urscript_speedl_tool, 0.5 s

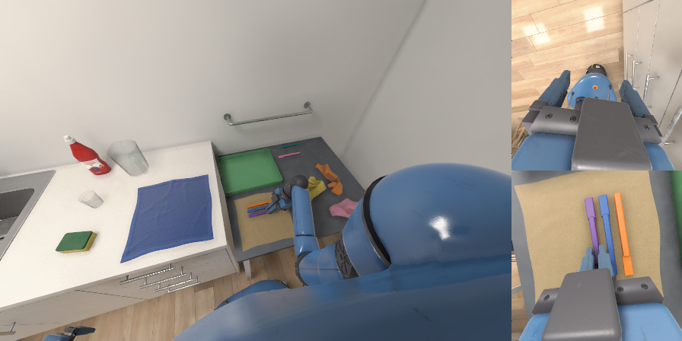R 69 777 396, -53 84 -14, -26 0 97, 11. L -560 774 -93, 0 100 0, 12 0 99, 94. Base. Head -25 50. Camera 1578, 0 77 64, 100 0 0

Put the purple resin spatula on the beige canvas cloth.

speedl(in_tool([0.000, 0.000, 0.001, 0.00, 0.00, 0.00]), a=5) # right
rq_move(185) # right
speedl(in_tool([0.000, 0.000, 0.000, 0.00, 0.00, 0.00]), a=5) # left
rq_move(0) # left
set_base([0.000, 0.000, 0.000])
set_head([0.00, 0.00])
